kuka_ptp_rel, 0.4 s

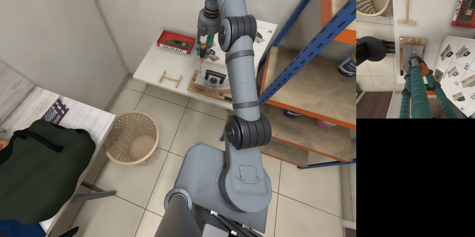R joints -17 -13 56 39 -32 103 -141, 635 294 248, 0 0 -100, 66 75 0, 38. Torso joints 869. Base. Camera -5 190 829, 37 14 -92, 36 -93 0

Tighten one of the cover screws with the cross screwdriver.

PTP_REL {A1 0.80, A2 -0.95, A3 -0.25, A4 1.61, A5 0.84, A6 -1.85, A7 1.00}
GRIP(24.3)
